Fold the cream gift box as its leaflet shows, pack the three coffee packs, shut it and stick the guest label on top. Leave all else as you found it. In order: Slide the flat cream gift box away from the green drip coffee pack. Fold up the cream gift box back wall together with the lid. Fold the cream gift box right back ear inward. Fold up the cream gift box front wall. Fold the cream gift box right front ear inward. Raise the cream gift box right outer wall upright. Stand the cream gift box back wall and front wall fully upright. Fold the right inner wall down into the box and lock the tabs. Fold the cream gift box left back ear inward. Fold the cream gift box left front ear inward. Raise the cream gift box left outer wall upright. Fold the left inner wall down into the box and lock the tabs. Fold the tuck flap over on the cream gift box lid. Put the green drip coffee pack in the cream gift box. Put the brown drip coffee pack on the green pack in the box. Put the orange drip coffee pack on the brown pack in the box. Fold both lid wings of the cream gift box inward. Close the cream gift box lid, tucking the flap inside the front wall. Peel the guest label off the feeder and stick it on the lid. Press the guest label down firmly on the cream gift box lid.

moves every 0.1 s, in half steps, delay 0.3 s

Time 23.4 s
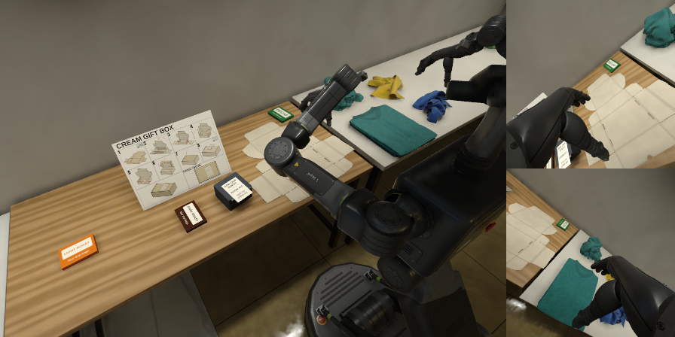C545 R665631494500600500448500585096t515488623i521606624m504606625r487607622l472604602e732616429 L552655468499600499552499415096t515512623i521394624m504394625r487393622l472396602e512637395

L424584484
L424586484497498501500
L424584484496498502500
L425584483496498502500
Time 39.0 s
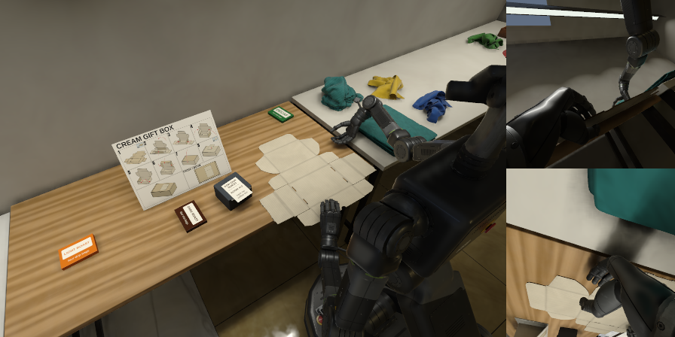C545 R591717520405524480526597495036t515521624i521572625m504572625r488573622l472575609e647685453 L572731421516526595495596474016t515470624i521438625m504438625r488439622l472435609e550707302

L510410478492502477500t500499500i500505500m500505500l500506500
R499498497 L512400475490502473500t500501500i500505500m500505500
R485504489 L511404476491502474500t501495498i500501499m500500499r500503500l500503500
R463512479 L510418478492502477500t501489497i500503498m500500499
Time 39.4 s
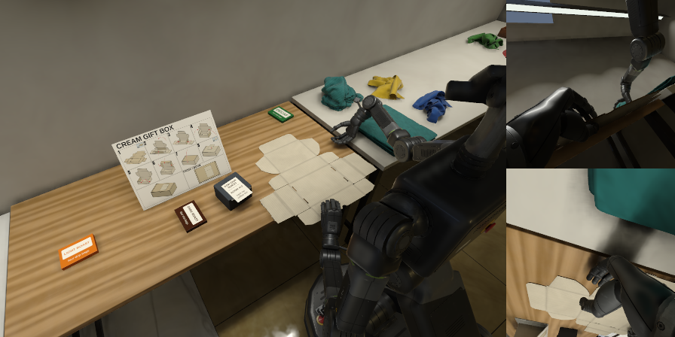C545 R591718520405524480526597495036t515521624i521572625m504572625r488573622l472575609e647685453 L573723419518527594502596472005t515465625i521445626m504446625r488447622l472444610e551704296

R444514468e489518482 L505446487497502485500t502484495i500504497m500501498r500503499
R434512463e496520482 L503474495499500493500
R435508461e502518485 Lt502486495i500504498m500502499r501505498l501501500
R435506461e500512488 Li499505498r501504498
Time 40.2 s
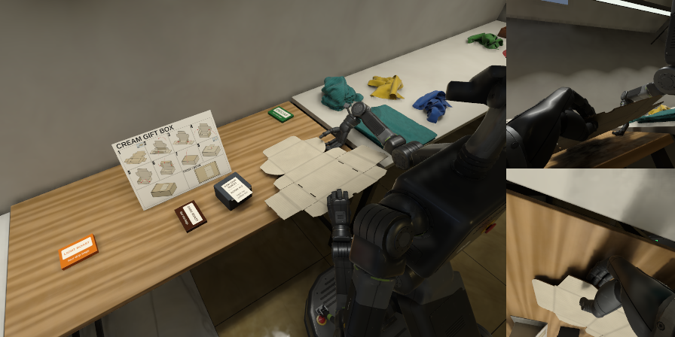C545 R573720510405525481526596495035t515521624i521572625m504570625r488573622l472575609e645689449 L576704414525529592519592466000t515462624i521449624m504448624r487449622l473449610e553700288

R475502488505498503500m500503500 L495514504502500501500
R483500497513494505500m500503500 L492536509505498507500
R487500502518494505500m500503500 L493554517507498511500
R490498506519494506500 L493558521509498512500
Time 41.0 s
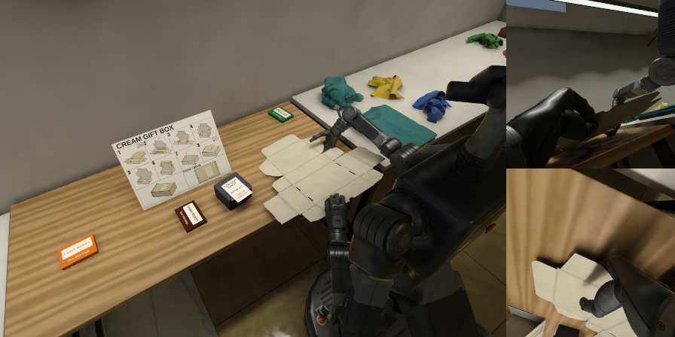C545 R563719506406524477523597510037t515521624i521573625m504573625r488573622l473575609e644690447 L574714416522525594512595472000t515462624i520449624m504448624r488450622l473449610e551703293

R492496502519496506500m500498500 L493556521508498514500
R492494502519496506500i500499500 L494556519508498514500
R494496503516498504500 L494540515507500508500
R497498501 L497518510502500504500
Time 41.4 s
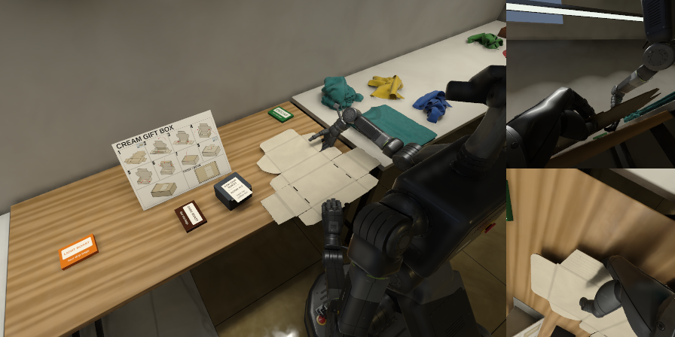C545 R561718508406523475517595526038t515521624i521573625m504574625r488573622l473575609e646691447 L573725419518520596504598479000t515462624i520449624m504448624r488450622l473449610e552707301

hold
Li500503499r500504498
hold
Lt501491497i500502500r500503499
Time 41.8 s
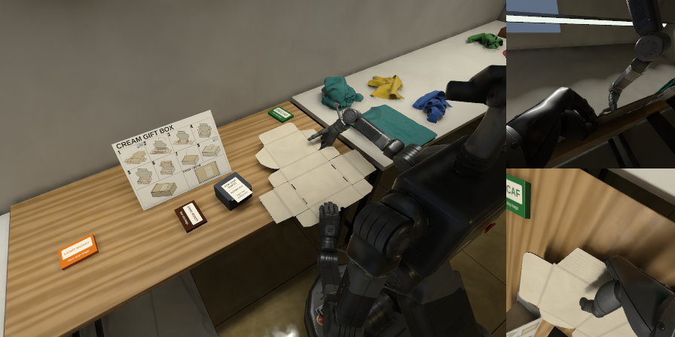C545 R560717508406523475514593534036t515521624i521572625m504572625r488573622l472575609e647692447 L572732421517517597499598483000t515463624i520449624m504448624r488448623l473449610e552709306

L500500504500500500500t500498500i500501500m500501500r501501500
Rl500499501 Lt500501500i500499500m500499500r501499500l500499500
Lt500501500i500498500m500498500r500498500l500498500
Ri500501500 Lt500501500i500497500m500497500r500497500l500497500
Lt500502500i500497500m500497500r500497500l500497500
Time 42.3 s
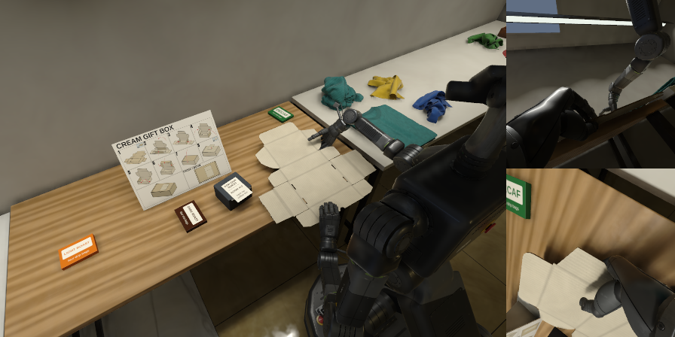C545 R560717508406523475514593534036t515521624i521572625m504572625r488573622l472575609e647692446 L572732421516517597499598483001t514465625i520449624m504448624r488448623l473449610e552709306

Lt501506499i500492500m500492500r500492500l500491500
Rl500500499 Lt501511500i500486501m500486501r500485499l499484500
Rl500501499 Lt501511500i500484501m500485501r500488499l500482500
Lt500508500r500491499l500488500
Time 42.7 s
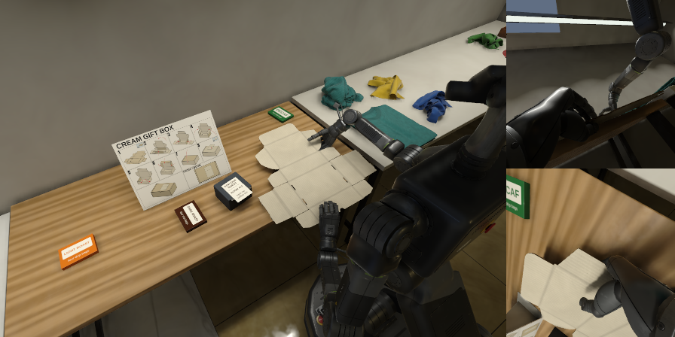C545 R560718508406523475514593534037t515521624i521573625m504572625r488573622l472574610e647692446 L572732421516517597499598483006t514466625i520446624m504444624r488444623l473445610e552709306

Ri500499500 Lr500494500l500494499
Lr500496500
Li501499500
Ll500499500
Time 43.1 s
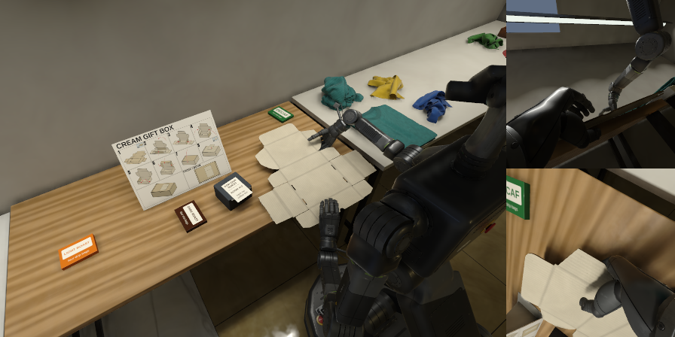C545 R560718508406523476514593534037t515521624i521573625m504572625r488573622l472575609e647692446 L572732421517518597499598482034t515478624i520429625m504428625r488429622l473426610e552709306

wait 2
L499498493
L495498472496500502500
L492494449491500504500
L489488427487500506500
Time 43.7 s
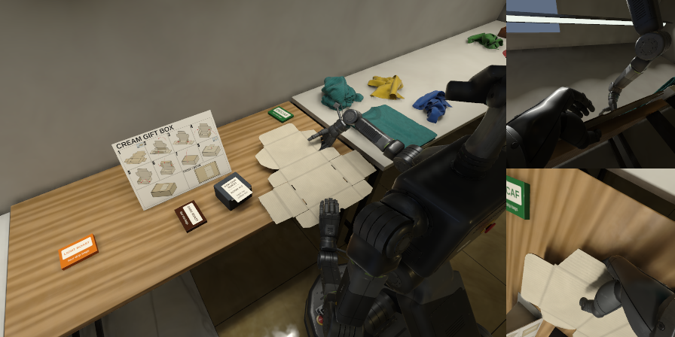C545 R560718508406523476514593534036t515521624i521572625m504572625r488573622l472575609e647692446 L572732421517518597499598482036t515479624i521428625m504428625r488427622l472425609e552709306

Ri501500500 L492476424480500511500
L506458457466502520500
L521440496455504527500
L527434525452504532500
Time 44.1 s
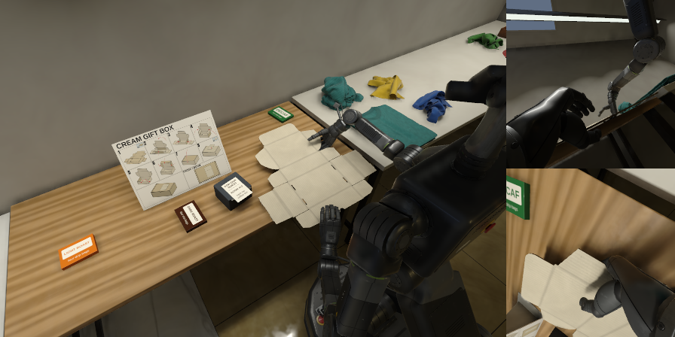C545 R560718508406523476514593534036t515521624i521572625m504572625r488573622l472575609e647692446 L570730408515528595494596473036t515479624i521428625m504428625r488427622l472425609e548701292

L526440540455504539500
Ri499501500 L514454552463508546500
L504468562471512550500
L491486568480516555500
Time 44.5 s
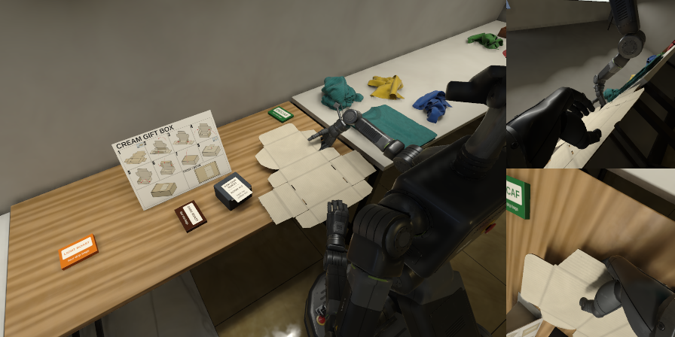C545 R560717508406523476514593534036t515521624i522572625m504572625r488573622l472575609e647692446 L574721409510556583476582448036t515479624i521428625m504428625r488427622l472425609e545695284

L484498573488518558500
L480506576493520556500
Ri500499500 L480510576493520556500
L481514574494520554500
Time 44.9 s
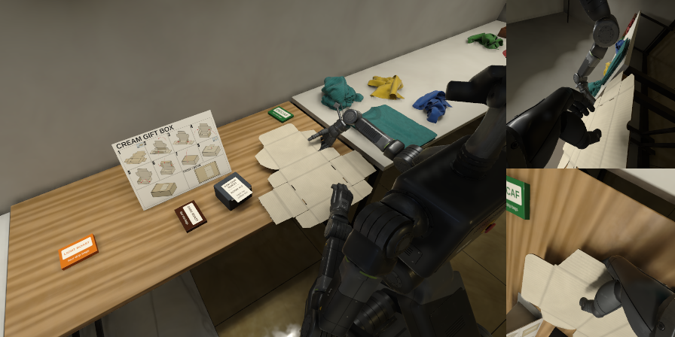C545 R560718508406523476514593534037t515521624i521573625m504572625r488573622l472575609e647692446 L573716423490570571441553439036t515479624i521428625m504428625r488427622l472425609e532701304

L481522570495518550500
L483538559495514536500
L485550542497508521500
L488554525499504511500
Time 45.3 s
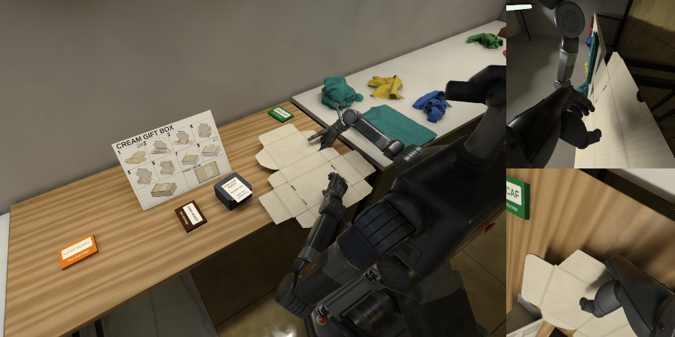C545 R560718508406523476514593534036t515521624i521572625m504572625r488573622l472575609e647692446 L569719437474566570420527446036t515479624i521428625m504428625r488427622l472425609e522701323

L493542512
L496528502
Lt505500501i500499501
Rl500499500 Lt506500501i501499501
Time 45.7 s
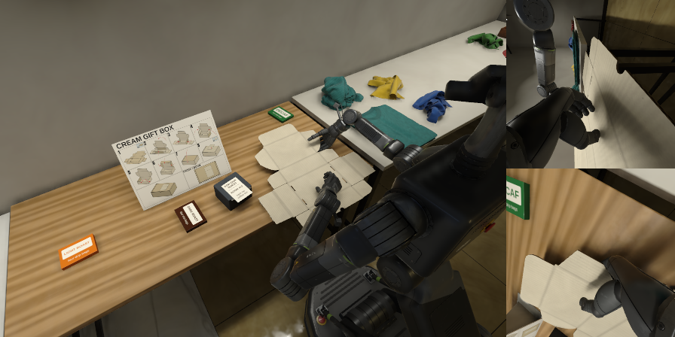C545 R560718508406523476514593534037t515521624i521573625m504573625r488573622l472575609e647692446 L566727445469563571414514450035t511478624i521428625m504428625r488427622l472425609e519700334

Lt508500501
Lt509500501i502498501
R509490496507496508500r500499499 Lt510500501
R520476489517490519500r500498499 Lt511500500
R524464477532482529500m500499499 Lt511501500i502498501
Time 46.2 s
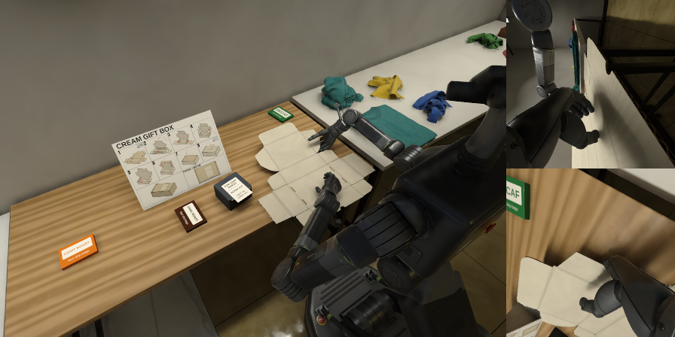C545 R560718508406523476514593534037t515521624i521572625m504573626r488574622l472576609e647692446 L566728445469562572414514451035t510478624i520429625m504428625r488427622l472425609e519700334

R521454463542476540500r500498500l500498500 Lt512501500
R520452449552468546500 Lt512501501i502498501
R520452436560462548500m500498500 L496520500t513501501i502498501
R525458427567466545500l500499501 Lt514500501
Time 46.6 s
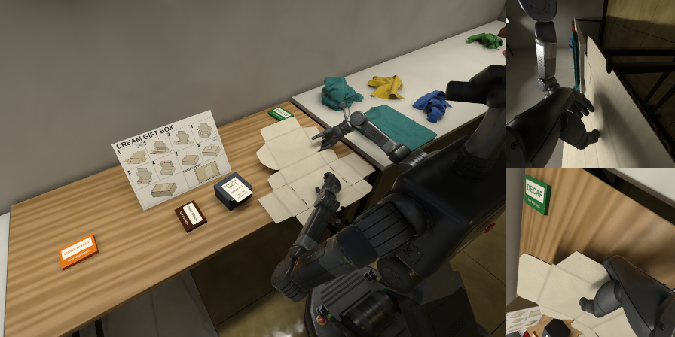C545 R564710503406510468491585552037t515521624i521573625m504573625r488574621l473575609e655699440 L566728446469562572414514451035t511478624i520428625m504428625r488427622l472425609e519700334

R532464424570480542500i500499500r500497500
R540474421572492543500 Lt514500500i502497500
R544486419570498542500e545536404 Lt515501500
R543498421569498532500l500501499e543526412
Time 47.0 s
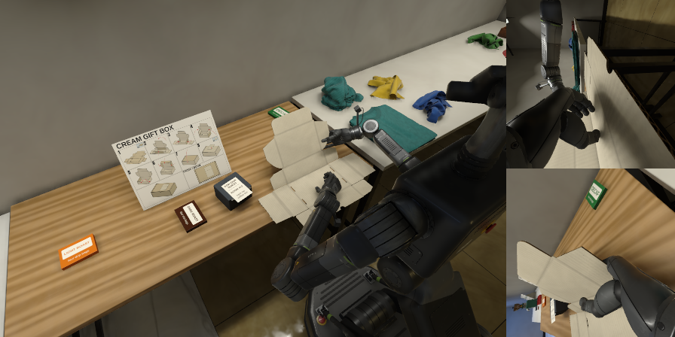C545 R570701489413501451456545578037t515521624i521573625m504573625r488573622l473574610e663706427 L566728446469562572414514451035t512478624i521428626m504428625r488427622l472425609e519700334

R539506423564498520500e549516426 Lt516501501
R534514427557500509500e546508432
R528520431547502502500e539506435 Lt517501501
R521526438539504499500l499499500e532502440 Lt517501500i501498501
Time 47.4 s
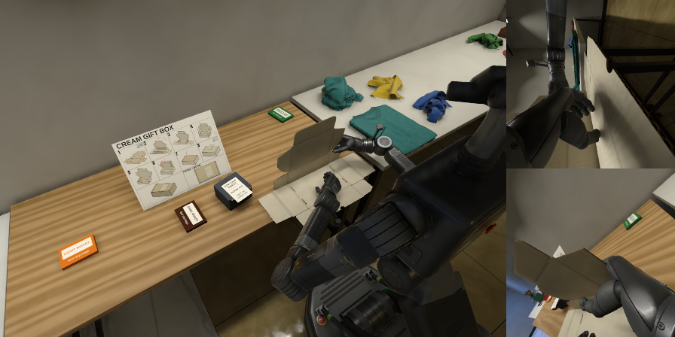C545 R579700473413506451451493587036t515521624i521572625m504572625r487573622l473575609e672712409 L566728446468562572414514451035t513478624i521428625m504428625r488427622l472425609e519700334

R514530446533504498500i500501500m500501500r500498499e533498450
R513528461526502499500r500498499e526496462 Lt518501500
R511524476515500502500 Lt518501500
Rl500498500
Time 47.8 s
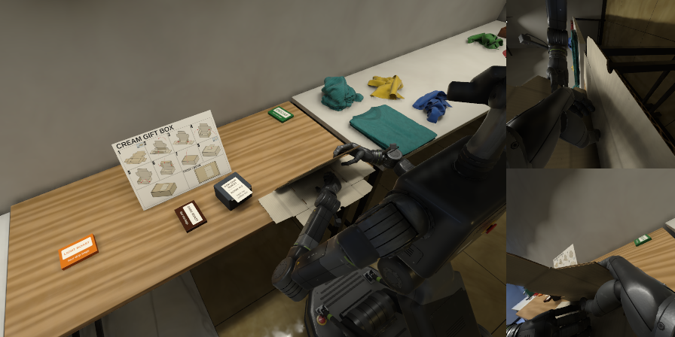C545 R584704461412517456453469583036t515521624i521572625m504571625r487572622l472576609e678713399 L566727446468562572414513450035t513478624i522428625m504428625r488427622l472425609e519700334

R498502503 Lt519501500i500498500
R489488519488498498500r500499500l501497501
R480474539474496497500r500501500 Li500499500
R471466564460496498500 Lt520502499
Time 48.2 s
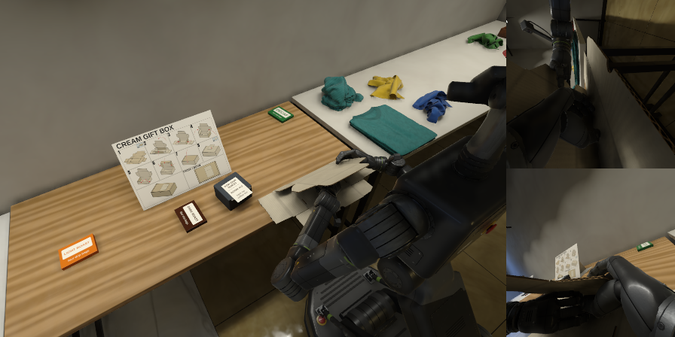C545 R586708457411521459454461580037t515521624i521573625m504572625r487571621l472576609e680713394 L566727446468562572414513451035t513478624i522427626m504428625r488427622l472425609e519700335

R463466582450494499500l500499500
R466476600434496490500e474482603
R474486619417500476500l499501499 Lt521502500
R499500624418504467500 L498512496
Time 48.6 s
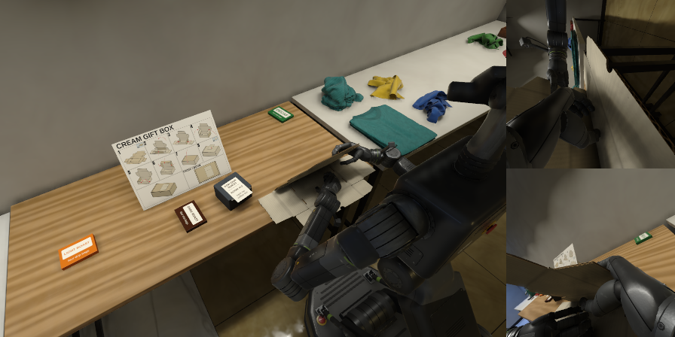C545 R581702468413510452451482585037t515521624i521573625m504572625r487572621l473573610e678711408 L566727446468562572414513450036t513478624i521427626m504428625r488427622l472425609e519700335

R529510620430504465500 L498500496i500501500
R544512596451502472500l500501500 L499482497
R549506564473502482500 L500468496
R533500530 L501470494
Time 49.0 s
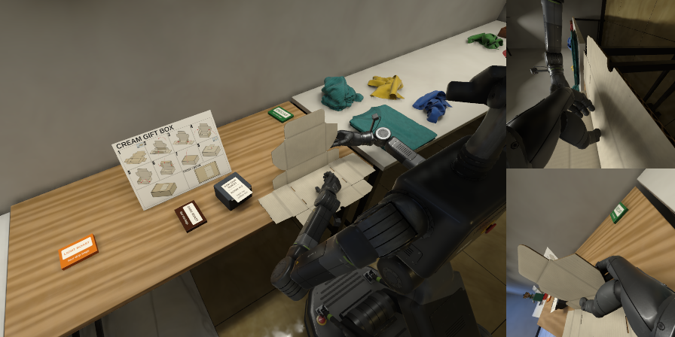C545 R579700489414500450452531582037t515521624i521573625m504573625r487573621l472574609e677705426 L565727446468562571414512450036t515478624i522426626m504428625r488427622l472425609e519700335

R516496509498500499500 Lt502501500
R501498498 L499492497t486499501
Ri500499500 Lt483499501
R498500499
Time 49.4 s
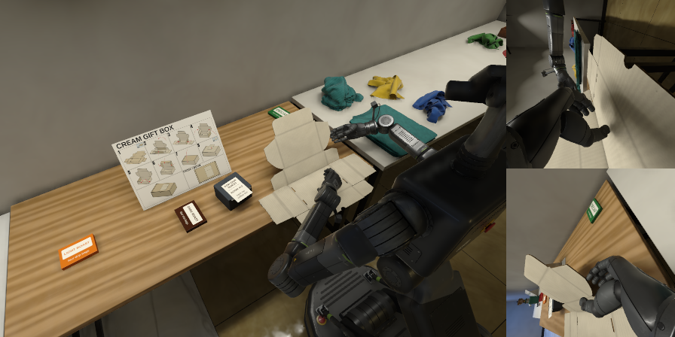C545 R587702501413500450457550575037t515521624i521573625m504573625r487573621l473575609e679698438 L565722446468564570414513450037t533480624i521427626m504428625r488427622l472425609e517699336

Lt494499500
hold
hold
R499500497
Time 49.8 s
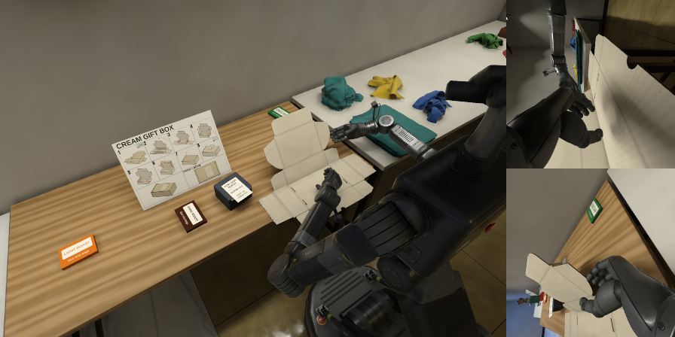C545 R587702501413500450457550575036t515521624i521572625m504573625r487573621l473575609e679698438 L565722446469564570415514450036t516479625i521427626m504428625r488427622l472425609e517699336

hold
hold
R498498499
hold
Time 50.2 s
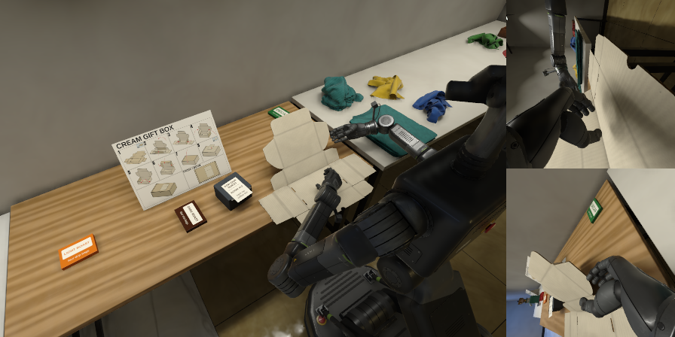C545 R587702501413500450457550575036t515521624i521572625m504573625r487573621l473575609e679698438 L565722446469564570415514450036t515479625i521427626m504428625r488427622l472425609e517699336

L498496499497500498500t500503500i500497500m500497500r500497500l500497500
L495496502485502494500t500509500i500491500m500491500r500492500l500491500
L488494505474502490500t500514500i500486500m500486500r500487500l500487500
L483494506467504486500t500517500i500484500m500483500r500484500l501487499
L483494506461504483500t500515500i500486500m500485500r500485500l501490498e464460551
L482494508460504482500l500494498
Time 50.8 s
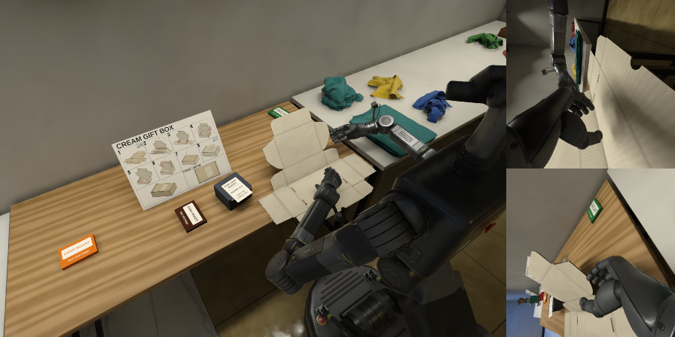C545 R587702500413500450457550575036t515521624i521572625m504573625r487573621l473575609e679698438 L565721446472571564415512449053t515487625i521419626m504419625r488419622l472416609e513695340

L482494508460504482500l499495498
L482494508459502484500
R502502497503498495500 L484496507461502485500l500498499
R509516496511492485500 L484500507461504483500
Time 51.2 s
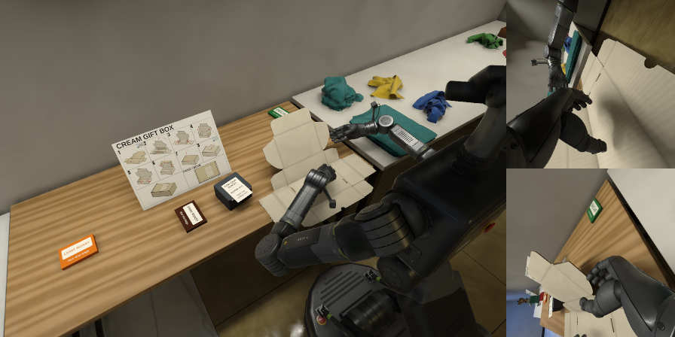C545 R587702501413500450457550575036t515521624i521572625m504573625r487573621l473575609e679698438 L561721447483589543414508449082t515502625i522405626m504405625r488404622l472405607e507687351

R516530493521484475500 L483504506461504483500
R519540490528478467500 L482512508461504483500
R520544489530476464500 L486518508468502487500
R520546489531476462500 L491528504482502492500
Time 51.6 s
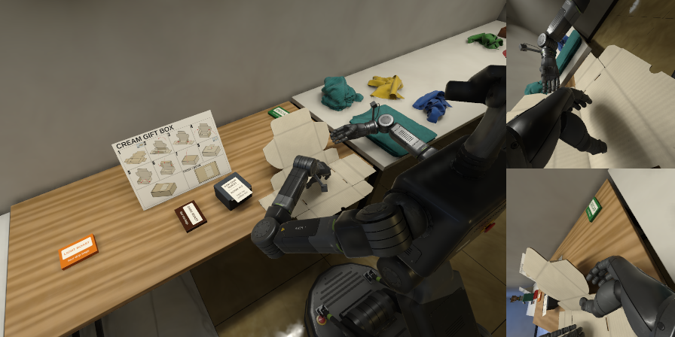C545 R588705500416508447457549576036t515521624i521572625m504573625r487573621l473575609e680697439 L558722448493598520414504449082t515502625i521405626m504404625r488404622l473405607e505682358

R517544487531476462500 L495532502493500496500
R509540480530476464500 L498530499498500499500
R496534475524480470500 L498524499
R473520471515488481500 L496526495
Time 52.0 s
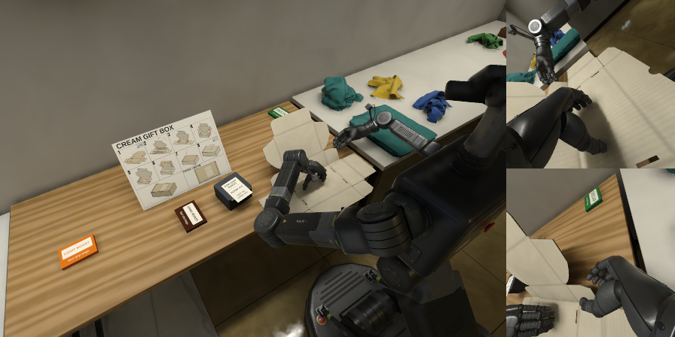C545 R594717498434544439456544578036t515521624i521572625m504573625r487573621l473575609e683692444 L556727449502600501413502450083t515503625i521405626m504404625r488404622l473406607e508681366

R461506467 Lt499492501i499502500m500501501
R476494466501498498500 Lt499489501i499504500
R500484468502500501500l497502501
R512476467507500504500 Lt499491501i500502500
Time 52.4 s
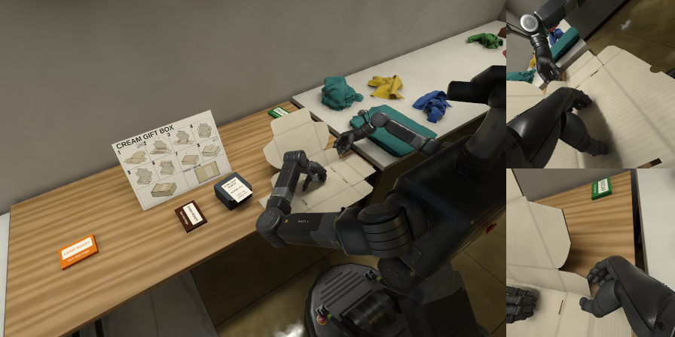C545 R591722492448560440455540580036t515521624i521572625m504573625r487573621l475573609e682691446 L557728449501600501413501450084t516505624i521405626m504405625r488404622l473406607e509681367

R509474464509500508500l499500500 Lt499493501i501500500
R502474460509500508500l500499500 Lt499494501i500499500m500501501
R494476458509500508500 Lt499495501
R486480460510500506500 Lm500500501
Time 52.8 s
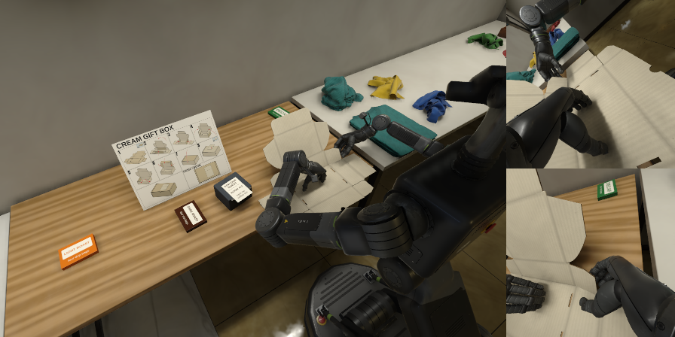C545 R592718485447562442454536581037t515521624i521573626m504573625r487573621l472575610e688692442 L557728449501600501413501450083t517504624i521407626m504405625r488404622l473405607e508681367

R478484462510500506500 Lt499496501i500499500
R470488464510498506500i501498499
R464494466509498508500 Li500499500
R462498474508500507500 Lt499495501
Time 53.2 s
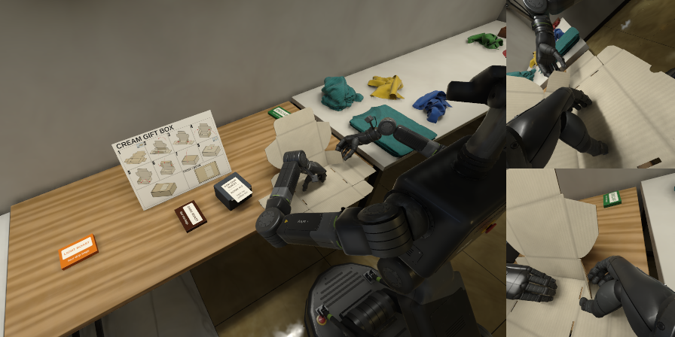C545 R590714477444564448453527584037t515521624i521573626m504573625r487573621l472575610e692693438 L557728449501600502413501450084t517504624i521406626m504405625r488404622l473405607e508681367

R465502480507500504500i500499500 Lt499493500i500501500m500501500
R470504488505500503500 Lt499491501i500502501
R481504496503500502500 Li500502500m500501501
R504500505500500500500i500500501 L496524495t499493501i500501500
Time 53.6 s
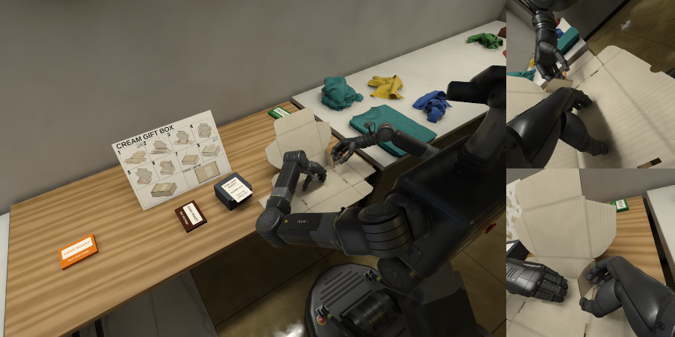C545 R584714472441564451451520585036t515521624i521572625m504573625r487573621l472575610e691696435 L557728449501600502413501450084t516504624i521406626m504405625r488404622l473405607e508681367

R529496514495500497500 Lt499495501m500501501
R545498530488500493500
R553500540488500493500i500501500 Lt499496501i500499500m500500501
R562494540496498495500
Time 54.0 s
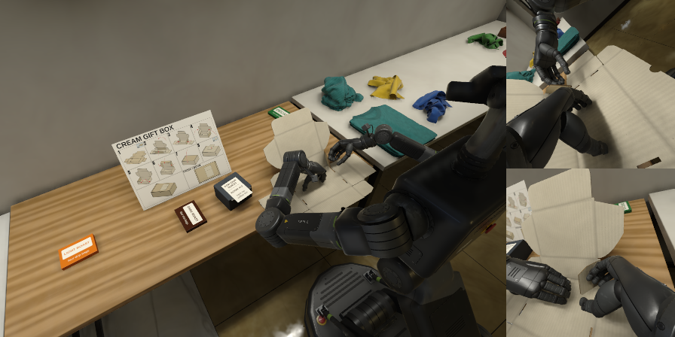C545 R584714472441565451451519585036t515521624i521571626m504573625r487573621l472575610e690696435 L556728449501600501413501450084t517504624i521406626m504404625r488404622l473405607e508681367

R568488530506492501500
R561486507523480508500 Lt498495501i500501500
R547490485536468514500 Lt498493501i500502500m500501501
R534494473542462515500 Lt498492501
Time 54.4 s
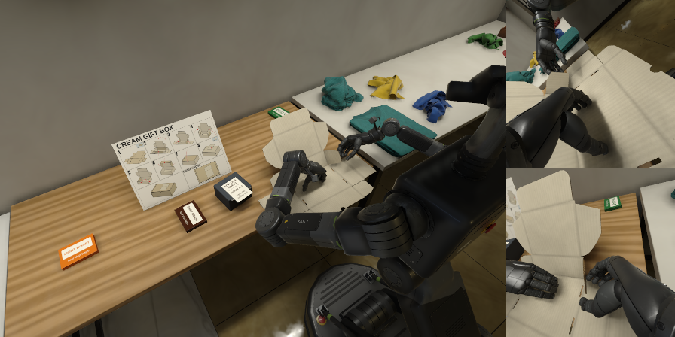C545 R595713478443564448451524584036t515521624i521572626m504573625r487573621l472575610e695692437 L557728449501600501413501450084t517505624i521405626m504405625r488404622l473405607e509681367

R524498470544462516500
R519498467543462517500 Lt499493501
R518500464543462517500 Lm500500501
R517500466544464516500 Lt499494500i500499500
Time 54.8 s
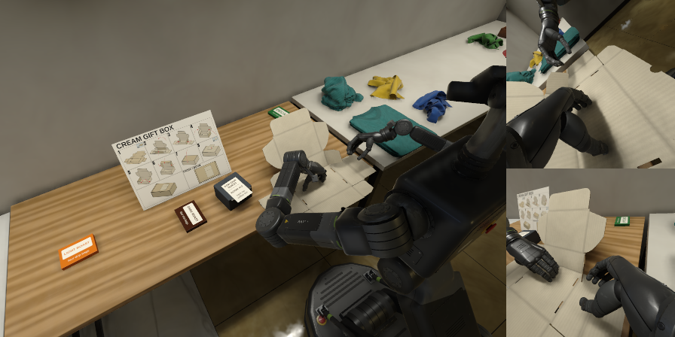C545 R605711475448572454430495571036t515521624i521572626m504573625r487573621l472575610e707688431 L557728449501600502413501450083t517504624i521407626m504405625r488404622l473405607e509681367

R516500463544464516500 Lt499495500
R516500463544462516500
R516500463541462516500
R516502463543462517500 Lt499496501
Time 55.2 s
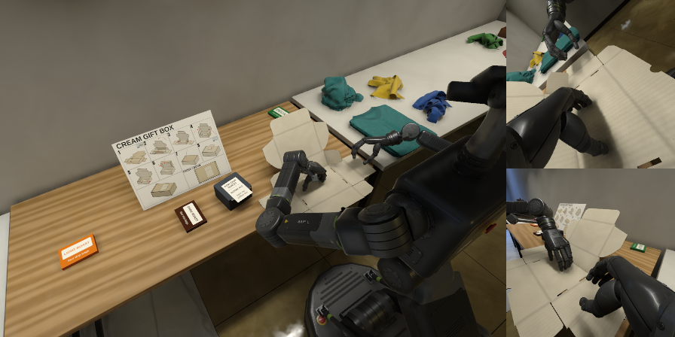C545 R610712468450579465417468545036t515521624i521572626m504573625r487573621l472575610e711689424 L557728449501600502413502450084t517505624i521406626m504405625r488404622l473405607e508681367

R519506458545464518500 Li500499500
R520510449544470523500
R519518437542478528500
R517532422532494537500
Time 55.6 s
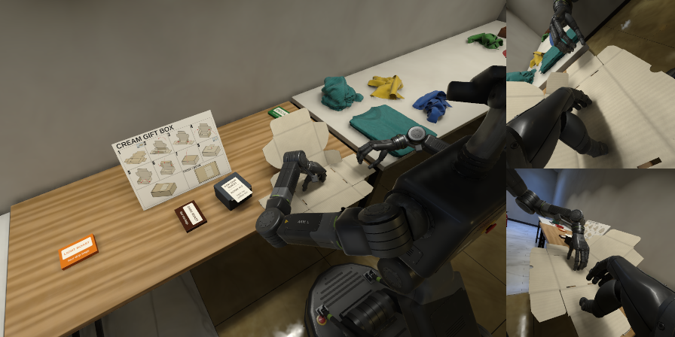C545 R614712460447582477415448510036t515521624i521572626m504573625r487573621l472575610e713691417 L557728449501600502413502450084t517505624i521406626m504405625r488404622l473405607e508681367

R516546410521512544500
R513554404508526546500 Lm500499501
R501554409501532547500
R481552420499534546500e426508359 Lt499496501
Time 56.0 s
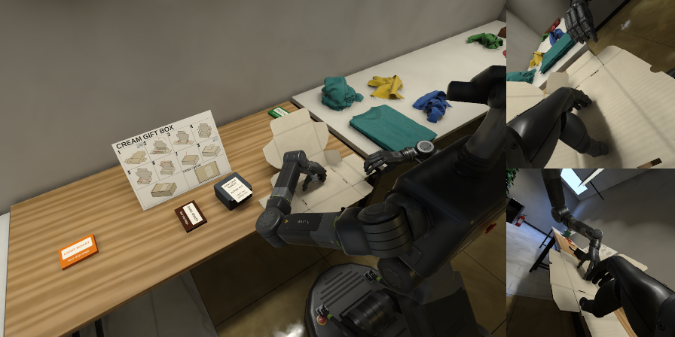C545 R617716448432573490428432491036t515521624i521572626m504573625r487573621l472575610e713696402 L557728449501600502413502450085t517505624i521405626m504405625r488404622l473405607e509681367

R456548436499530543500e437504412
R428532468499522530500e461512476
R413516499500514516500e465522510
R416508514501510507500e456526517 Lt499495501i500501500
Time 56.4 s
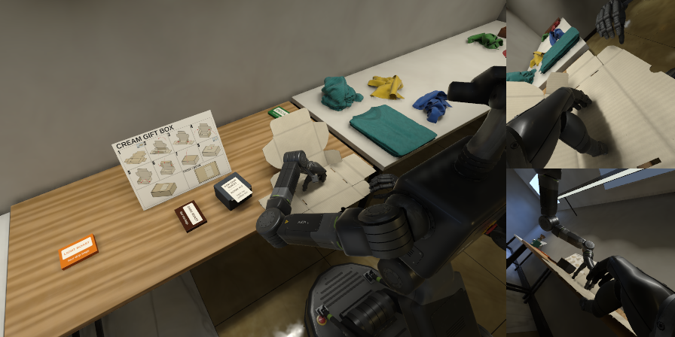C545 R614727429410543512457410505036t515521624i521572626m504573625r487572621l472575610e698700362 L557728449501600502413502450084t516504624i521405626m504405625r488404622l473405607e509681367

R433498513e457522508 Lt499494501m500500501
R462482506501498498500e481508501
R485464503499492493500e516498509
R494454506497484485500e544492532
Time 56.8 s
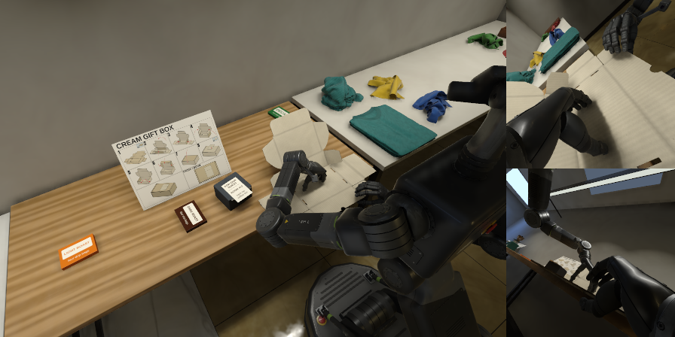C545 R598729430408535519466406507036t515521624i521572626m504573625r487572621l472575610e689705364 L557728449501600502413501450084t517504624i521406626m504405625r488404622l473405607e509681367

R492452509497480480500t500501500e557492558
R487450518497478480500e556494580
R484452523498478483500t499505500
R482456531t498507500
